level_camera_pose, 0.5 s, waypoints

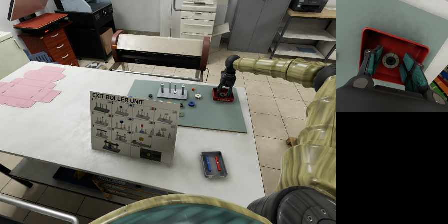R 374 695 842, 0 100 0, 99 0 -14, 55. Base. Head -24 46. Camera 726, 0 72 70, 100 0 0
R593674460500600500599500486055 B500500500 E500500

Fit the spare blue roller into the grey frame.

R593667461500600500599500486055
